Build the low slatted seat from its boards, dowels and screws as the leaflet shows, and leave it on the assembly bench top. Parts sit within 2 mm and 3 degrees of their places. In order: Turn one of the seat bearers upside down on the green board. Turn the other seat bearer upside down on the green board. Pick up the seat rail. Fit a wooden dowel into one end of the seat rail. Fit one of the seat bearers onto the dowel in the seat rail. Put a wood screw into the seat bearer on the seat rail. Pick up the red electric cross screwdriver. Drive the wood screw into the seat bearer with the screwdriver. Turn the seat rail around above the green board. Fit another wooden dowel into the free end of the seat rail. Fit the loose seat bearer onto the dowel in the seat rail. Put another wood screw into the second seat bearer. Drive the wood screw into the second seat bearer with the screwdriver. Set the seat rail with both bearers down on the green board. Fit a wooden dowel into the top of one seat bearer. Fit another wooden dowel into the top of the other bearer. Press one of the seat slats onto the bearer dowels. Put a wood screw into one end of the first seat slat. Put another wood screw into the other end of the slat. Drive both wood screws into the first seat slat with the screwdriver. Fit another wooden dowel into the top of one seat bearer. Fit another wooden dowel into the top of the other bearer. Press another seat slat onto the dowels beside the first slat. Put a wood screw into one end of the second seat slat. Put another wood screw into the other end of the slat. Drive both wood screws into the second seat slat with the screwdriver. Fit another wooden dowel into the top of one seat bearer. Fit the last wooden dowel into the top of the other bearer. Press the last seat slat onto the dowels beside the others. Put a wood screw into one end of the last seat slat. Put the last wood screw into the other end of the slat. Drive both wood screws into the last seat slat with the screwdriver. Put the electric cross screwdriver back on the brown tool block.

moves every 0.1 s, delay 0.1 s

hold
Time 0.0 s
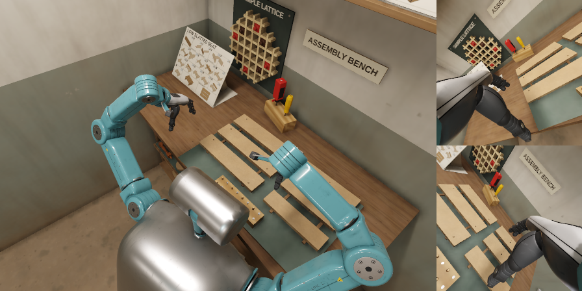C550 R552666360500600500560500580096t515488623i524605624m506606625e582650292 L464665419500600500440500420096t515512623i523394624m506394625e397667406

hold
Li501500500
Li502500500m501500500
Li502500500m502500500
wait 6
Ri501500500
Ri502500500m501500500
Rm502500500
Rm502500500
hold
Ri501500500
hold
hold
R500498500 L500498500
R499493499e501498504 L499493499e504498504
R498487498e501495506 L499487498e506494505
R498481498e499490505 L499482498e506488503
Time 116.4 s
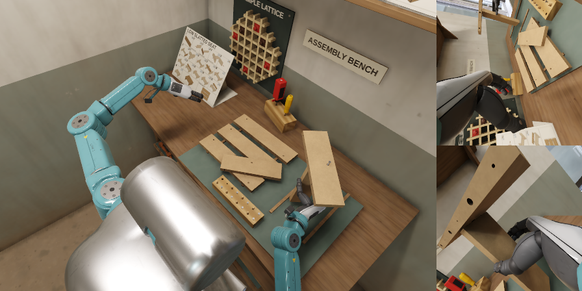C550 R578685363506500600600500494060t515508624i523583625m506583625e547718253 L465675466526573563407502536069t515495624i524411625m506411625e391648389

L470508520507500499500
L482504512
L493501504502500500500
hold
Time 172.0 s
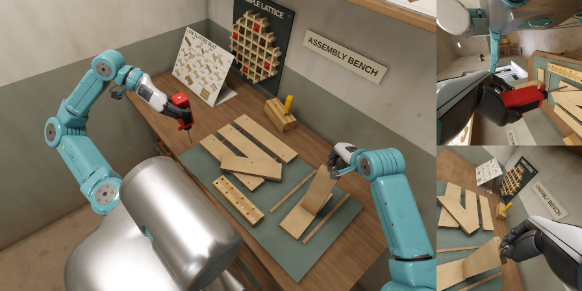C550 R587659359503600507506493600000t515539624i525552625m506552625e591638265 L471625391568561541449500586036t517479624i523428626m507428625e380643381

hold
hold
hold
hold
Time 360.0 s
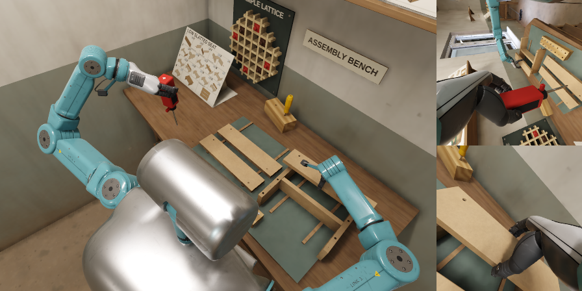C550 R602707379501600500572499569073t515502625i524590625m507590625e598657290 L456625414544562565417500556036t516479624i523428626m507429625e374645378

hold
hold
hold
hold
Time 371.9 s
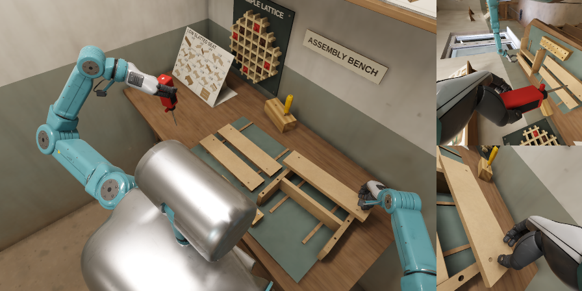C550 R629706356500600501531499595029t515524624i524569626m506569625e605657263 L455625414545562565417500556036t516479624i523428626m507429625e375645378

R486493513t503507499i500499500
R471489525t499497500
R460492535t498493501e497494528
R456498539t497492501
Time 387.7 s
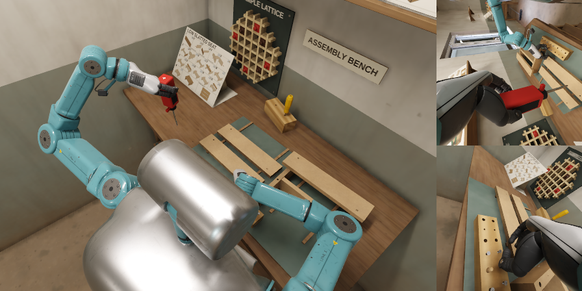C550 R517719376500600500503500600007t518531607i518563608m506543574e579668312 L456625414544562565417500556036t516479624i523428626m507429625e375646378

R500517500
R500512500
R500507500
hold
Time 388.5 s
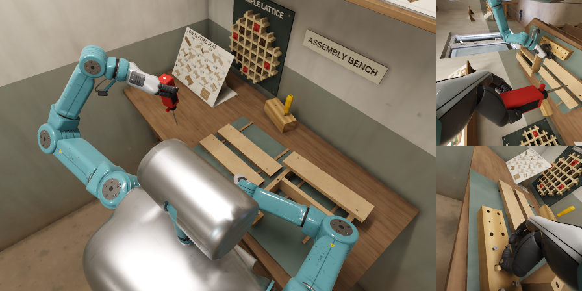C550 R518727376500600500503500600007t517531606i518563608m506543574e579671311 L456625414544562565417500556036t516479624i523428626m507429625e375645378

hold
hold
Ri500501501
hold
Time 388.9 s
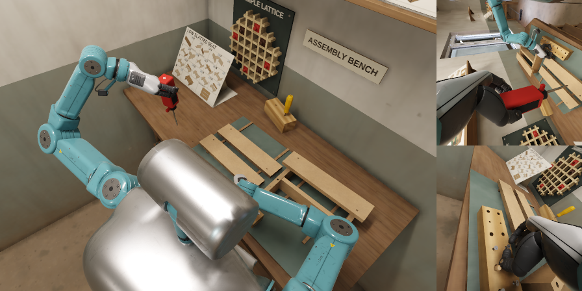C550 R518727376500600500503500600007t517531606i518563607m506543574e579671311 L456625414544562565417500556036t516479624i523428626m507429625e375646378

hold
Rt500504500i500496500
Rt500505500i500495500
hold
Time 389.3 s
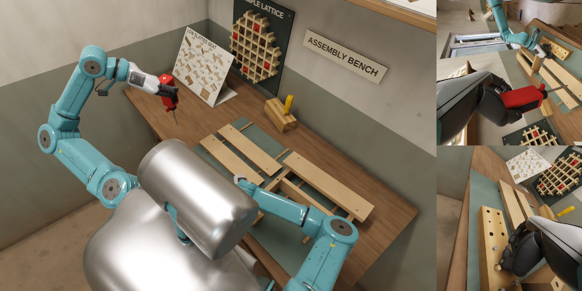C550 R518727376500600500503500600006t517532606i518562608m506543574e579671311 L456625414544562565417500556036t516479624i523428626m507429625e375646378

Ri500495500
Rt500496500
Rt500496500i500495501
Ri500495500
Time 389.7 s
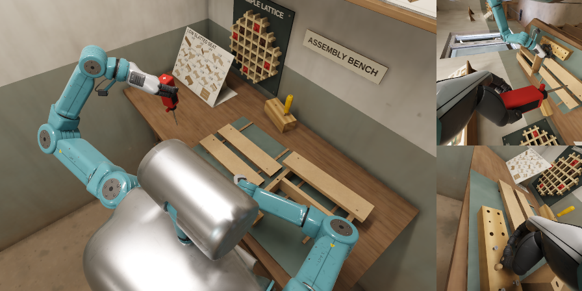C550 R518727376500600500503500600000t517535607i519556608m506543574e579671311 L456625414544562565417500556036t516479624i523428626m507429625e375646378

hold
Rt500503499i500499499
Rt501505498i501498498m500500497
hold
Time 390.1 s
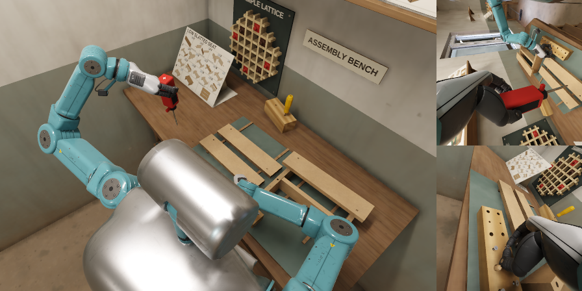C550 R518727376500600500503500600001t517533606i519553608m506543574e579671311 L456625414544562565417500556036t516479624i523428626m507429625e375646378

Ri500498499m500500497
Rt500501500i500499500m500500497
Rm500500497
hold
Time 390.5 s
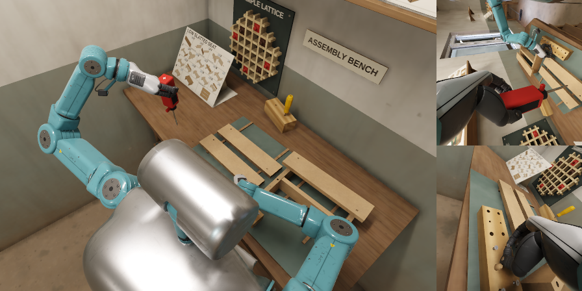C550 R518727376500600500503500600000t518535606i519553607m507543570e579671311 L456625414544562565417500556036t516479624i523428626m507429625e375646378

hold
hold
Rt500502499i500497499
Rm500501499
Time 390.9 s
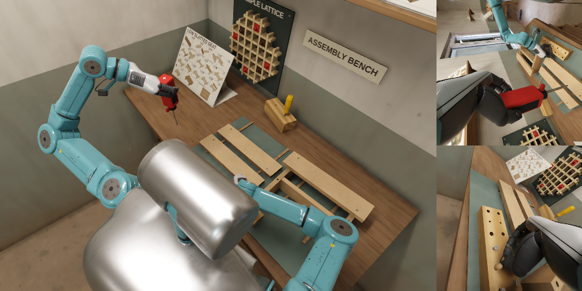C550 R518727376500600500503500600000t518535606i519553607m507543568e579671311 L456625414544562565417500556036t516479624i523428626m507429625e375646378

Rt500501500i500498500
hold
hold
R500499500m500500501
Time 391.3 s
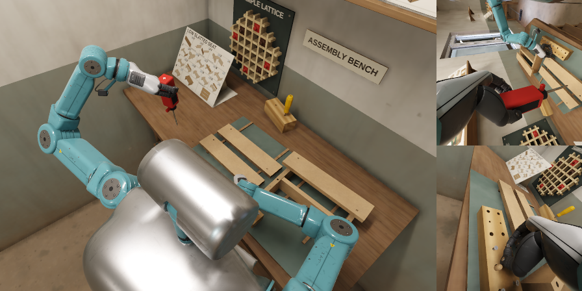C550 R518727376500600500503500600000t517535606i519552607m507544567e579671311 L456625414544562565417500556036t516479624i523428626m507429625e375645378

R500497500
R500494500
R500491500
R500489500t501503499i501497498
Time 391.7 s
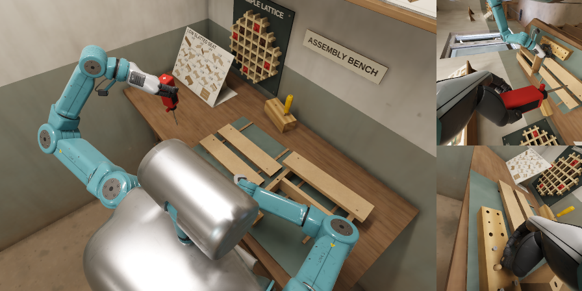C550 R518726376500600500503500600000t517535606i519553608m507544568e579671311 L456625414544562565417500556036t516479624i523428626m507429625e375646378

R500489500
R500489500i500498499
R500488500
R500486500t500501500
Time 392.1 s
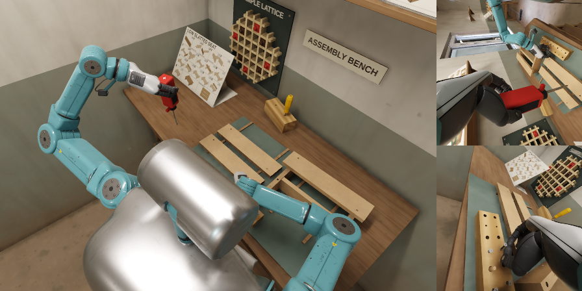C550 R518722376500600500503500600000t518537606i520551607m507544568e579669311 L456625414544562565417500556036t516479624i523428626m507429625e375646378

R500484500i500499500
R503478499500499500500e505485500
R509471498t500502499i500498499e510480496
R522467495500498500500t500503499m500500499e519478487
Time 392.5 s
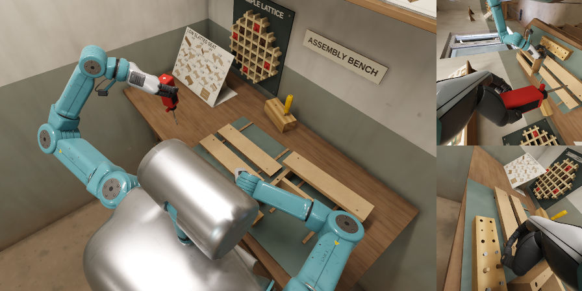C550 R518715376500600500503500600000t518537606i519550607m507544568e580665312 L456625414544562565417500556036t516479624i523428626m507429625e375645378

R534467492500497500500i500497499e526479477
R528478493t500503499m500500498
R512491497500499500500t500501500i500499500
Rt500502500
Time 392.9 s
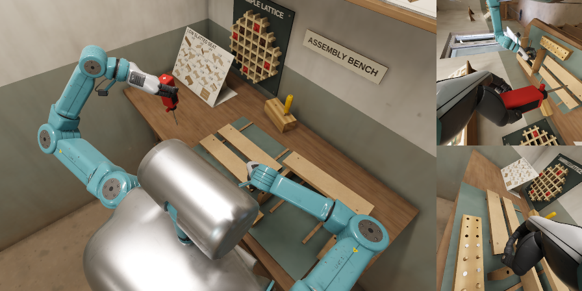C550 R529702373500600500500500600000t518538606i519550607m507544567e588657305 L456625414544562565417500556036t516479624i523428626m507429625e375646378

Rm500500501
Rt500502499
hold
R492503501t500501499i500500499m500500502
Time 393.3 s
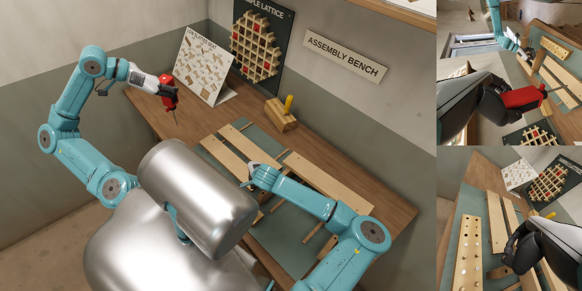C550 R529702373500600500499500600000t518538606i519550608m507544567e589657304 L456625414544562565417500556036t516479624i523428626m507429625e375646378

R481508504500501500500t500497500i499506500m500499503
R473514505500502500500t500493501i499511501m500499504
R472519505500503500500t500493501i498511501m499499504
R479523504t500495500i499507500
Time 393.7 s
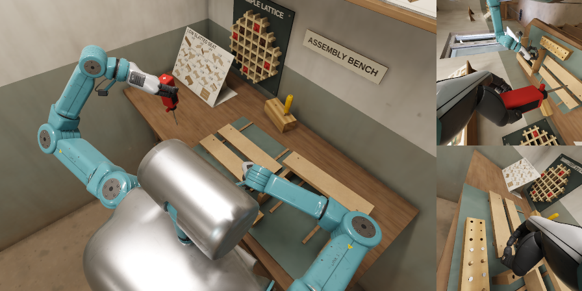C550 R523705374500600500501500600000t517536606i519556608m507543570e584659309 L456625414544562565417500556036t516479624i523428626m507429625e375645378

R489525502m500500502
R497519500m500501502
R500509500
hold
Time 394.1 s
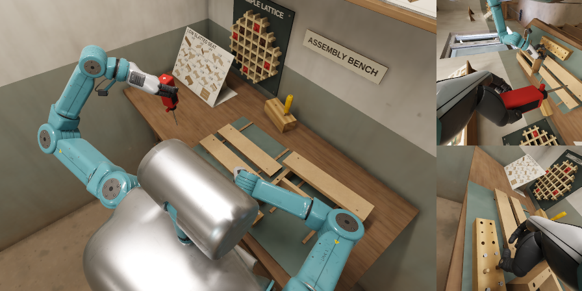C550 R517714375500600500502500600007t517531606i518563608m506543573e579665312 L456625414544562565417500556036t516479624i523428626m507429625e375645378

hold
hold
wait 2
R501510499
R502521499e499508498
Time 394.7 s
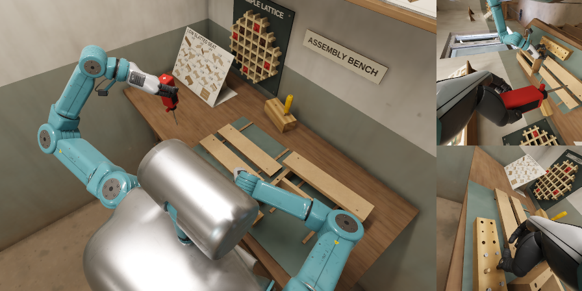C550 R517715376500600500502500600008t517531606i518563608m506544574e580665312 L456625414544562565417500556036t516479624i523428626m507429625e375645378

R502525499
R501521500
R500517500
R500513500
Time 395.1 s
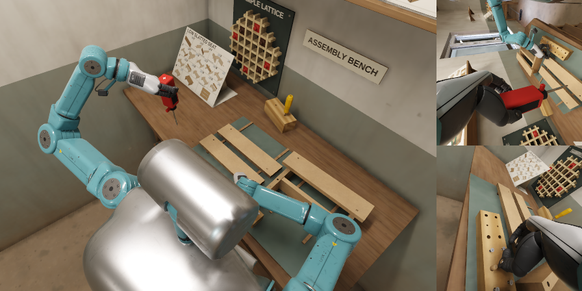C550 R518724375500600500502500600008t517531606i518563608m506544574e579669311 L456625414544562565417500556036t516479624i523428626m507429625e375646378

R500507500
R500503499
hold
hold
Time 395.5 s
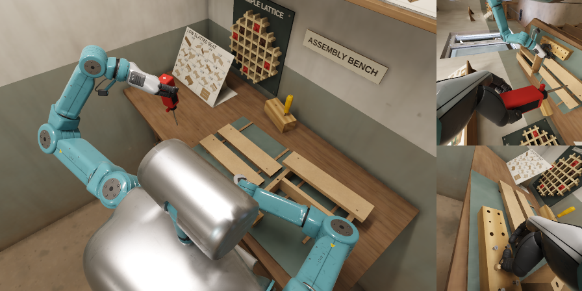C550 R518727376500600500502500600007t517531606i518563608m506544574e579671310 L456625414544562565417500556036t516479624i523428626m507429625e375646378

hold
Rt501499501
hold
hold
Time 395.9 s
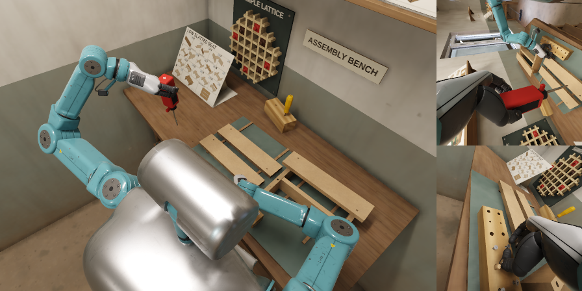C550 R518727376500600500502500600007t517531606i518563608m506544574e579671310 L456625414544562565417500556036t516479624i523428626m507429625e375646378

Rt502499500
hold
Rt501502500i500497500
Rt500504500i501495500
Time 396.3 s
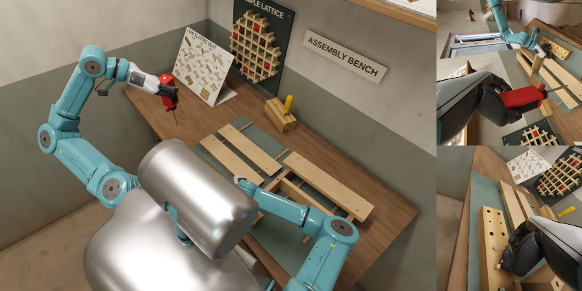C550 R518727375500600500502500600007t518531606i518563608m506544574e579671310 L456625414544562565417500556036t516479624i523428626m507429625e375646378

Rt500504500
Ri501495500
Rt500502500i500495500
Ri500495500
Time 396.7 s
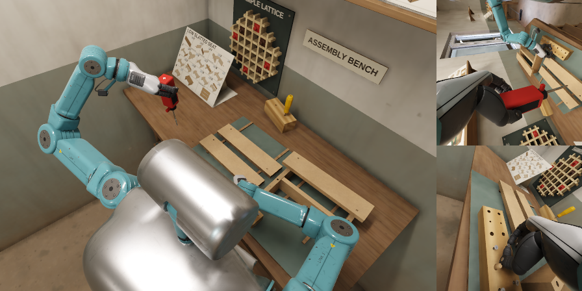C550 R518727375500600500502500600001t518535606i519558608m506544574e579672310 L456625414544562565417500556036t516479624i523428626m507429625e375646378

Rt500497500i499500500
Rt500500499i500499499m500500499
Rt500502498i500498498m500500497
Rt500503498i500497498
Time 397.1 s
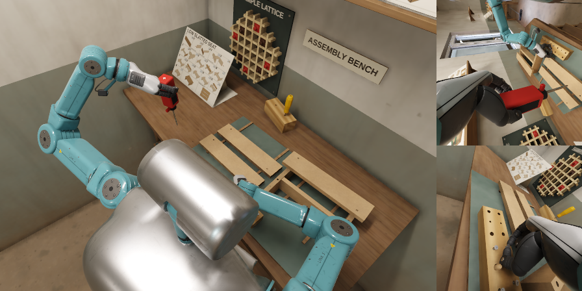C550 R518727375500600500502500600000t518534606i519556608m506544574e579672310 L456625414544562565417500556036t516479624i523428626m507429625e375646378

Rt500503499m500500497
Rt500502500i500498500m500500497
Rt500501501i500499501m500500497
Rt500501500m500500497
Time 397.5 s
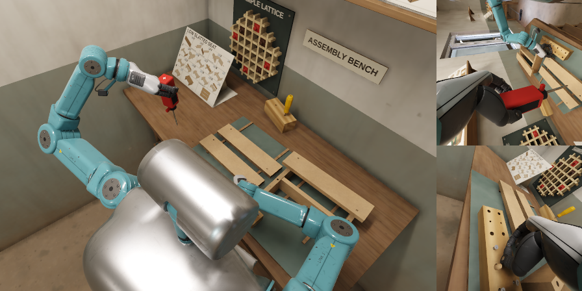C550 R518727375500600500502500600000t518536605i519554606m506544570e579672310 L456625414544562565417500556036t516479624i523428626m507429625e375646378

Ri500499500m500500499
Rt500502499
hold
hold
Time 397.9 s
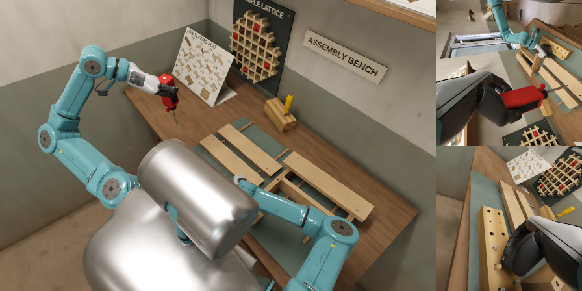C550 R518727375500600500502500600000t517536606i519553607m506544568e579672310 L456625414544562565417500556036t516479624i523428626m507429625e375646378

Ri500498500
hold
Rt501502499
hold
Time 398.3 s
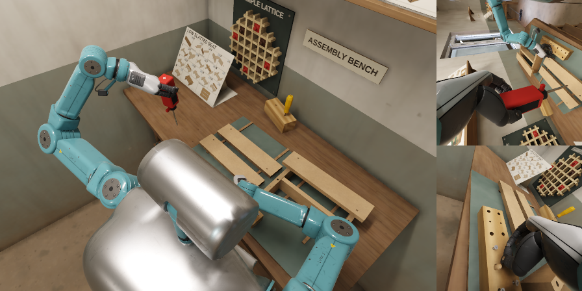C550 R518727375500600500502500600000t517536606i519553608m506544568e579672310 L456625414544562565417500556036t516479624i523428626m507429625e375646378

R500498500
R500495500
R500492500
R500491500
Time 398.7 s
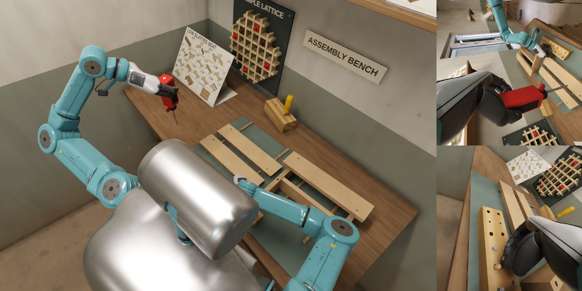C550 R518726375500600500502500600000t518537606i519553608m506544568e579671310 L456625414544562565417500556036t516479624i523428626m507429625e375646378

R500490500
R500489500t500502500i500498499
R499488500
R499487500t500502500
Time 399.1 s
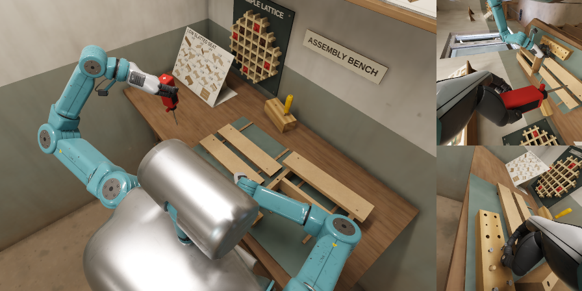C550 R518722375500600500502500600000t518538605i519552608m506544568e579669311 L456625414544562565417500556036t516479624i523428626m507429625e375646378

R500485500t500502499i500497498m500500499
R502482499t500503499e503486502
R505475499m500501498
R514469497i500497499
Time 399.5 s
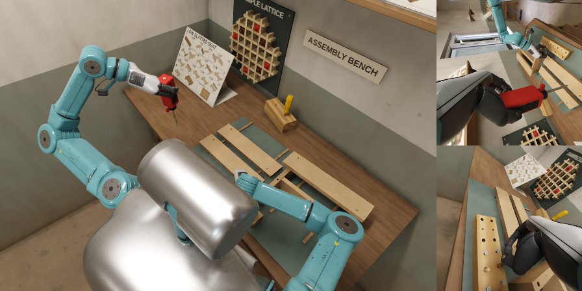C550 R518716375500600500502500600000t518539605i519551607m506544567e580665311 L456625414544562565417500556036t516479624i523428626m507429625e375646378

R527467493500498500500m500500498
R540467491500497500500m500500499
R538475491500497500500m500500499
R521488495t500502499i500498499m500500501
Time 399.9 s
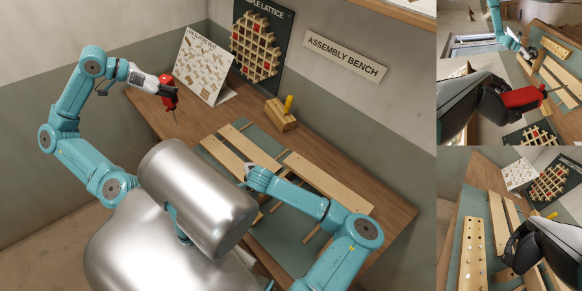C550 R528703373500600501500499600000t518539606i519551607m506544565e588657305 L456625414544562565417500556036t516479624i523428626m507429625e375646378

Rm500500502
hold
R497501500t500501499i500499499m500500502
R488505502500501500500t500498500i500503500m500499503
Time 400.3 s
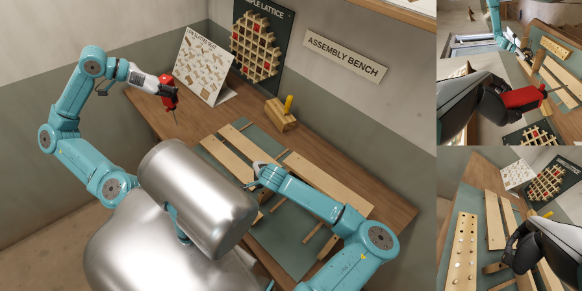C550 R533700372500600500499500600000t518539606i519551607m506544566e591656301 L456625414544562565417500556036t516479624i523428626m507429625e375646378

R477509505t500493500i499509500m500499505
R469513507500502500500t500491502i498512500m500501504
R469516507t500494501m500501503
R473520506500502500500m500500502
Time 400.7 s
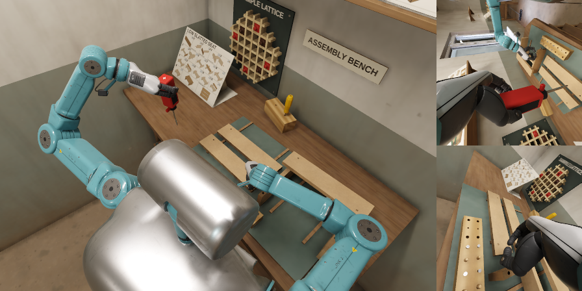C550 R525703374500600500500500600003t518533606i518559607m507544571e586658307 L456625414544562565417500556036t516479624i523428626m507429625e375646378

R480522505500502500500
R489523502m500500502
R496520501m500500502e496508501
R500512500e499503500
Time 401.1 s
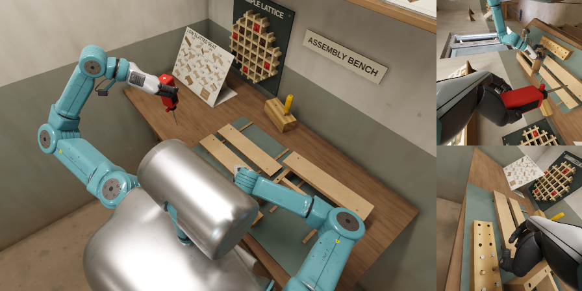C550 R517712376500600500503500600008t518531607i518564608m507544573e579664313 L456625414544562565417500556036t516479624i523428626m507429625e375646378

hold
hold
hold
hold
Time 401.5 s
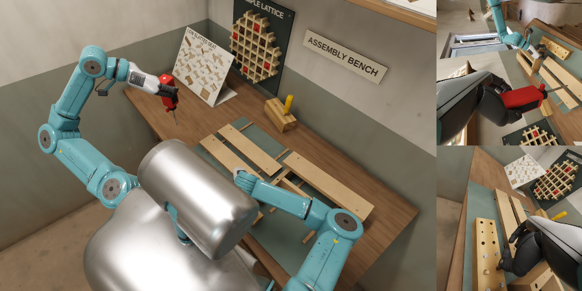C550 R517715376500600500503500600008t518531607i518564608m507544575e579665313 L456625414544562565417500556036t516479624i523428626m507429625e375646378

R500500499
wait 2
R501511499
R501521499
R501524499
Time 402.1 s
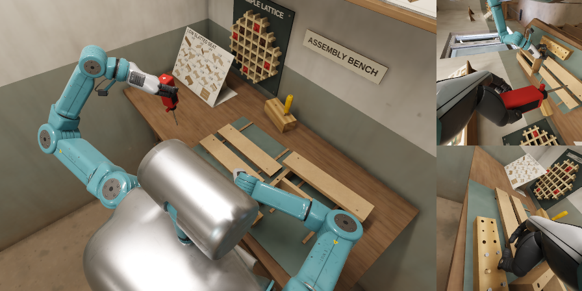C550 R517719375500600500503500600008t518531607i518564608m507544575e579667312 L456625414544562565417500556036t516479624i523428626m507429625e375646378

R501522499
R500517499
R500513499
R500507500
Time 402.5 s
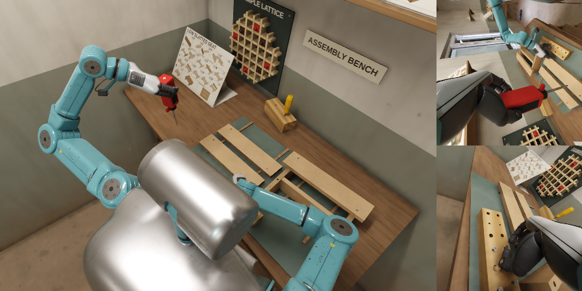C550 R517726375500600500503500600008t517531606i518564608m507544575e579671311 L456625414544562565417500556036t516479624i523428626m507429625e375646378

hold
hold
hold
Rt501499500
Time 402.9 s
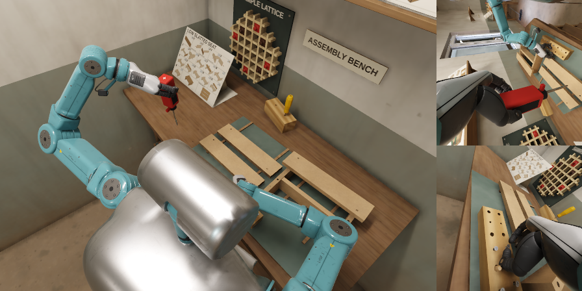C550 R517727375500600500503500600007t517532606i518564607m507544575e578672311 L456625414544562565417500556036t516479624i523428626m507429625e375646378

Rt501498500
hold
hold
hold
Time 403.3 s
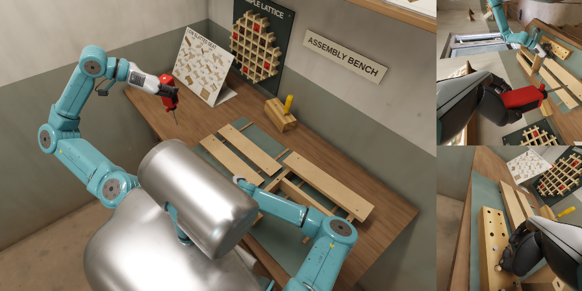C550 R517727375500600500503500600007t517531606i518564607m507544575e578672311 L456625414544562565417500556036t516479624i523428626m507429625e375646378

hold
Rt501498501
hold
hold
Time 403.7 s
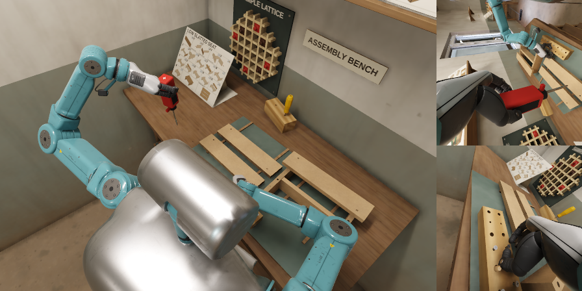C550 R517727375500600500503500600008t518531606i518564607m507544575e578672311 L456625414544562565417500556036t516479624i523428626m507429625e375646378

hold
hold
hold
hold
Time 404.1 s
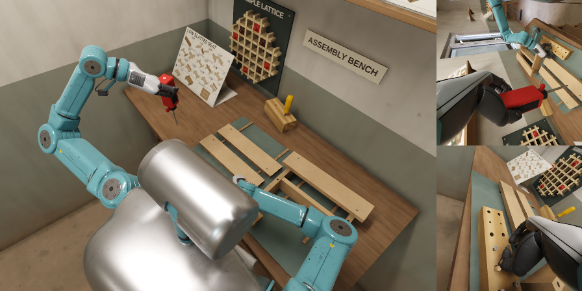C550 R517727375500600500503500600008t518531606i518564607m507544575e578672311 L456625414544562565417500556036t516479624i523428626m507429625e375646378

hold
hold
hold
hold
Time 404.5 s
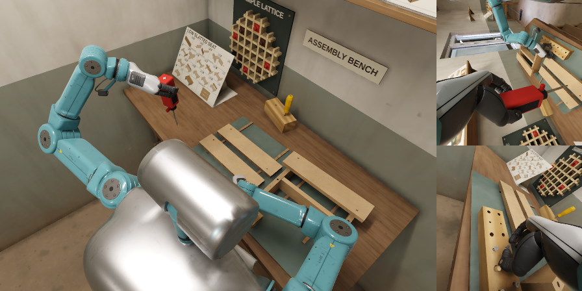C550 R517727375500600500503500600008t518531606i518564607m507544575e578672311 L456625414544562565417500556036t516479624i523428626m507429625e375646378

hold
hold
hold
hold
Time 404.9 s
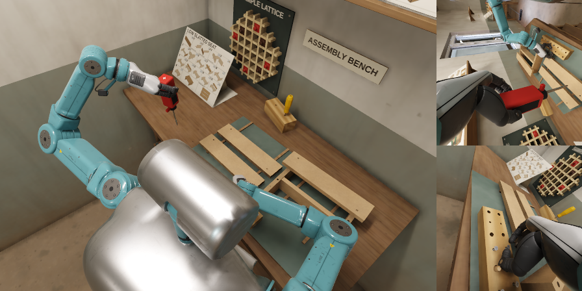C550 R517727375500600500503500600008t518531606i518564607m507544575e578672311 L456625414544562565417500556036t516479624i523428626m507429625e375646378

hold
hold
hold
R499500499t500499500
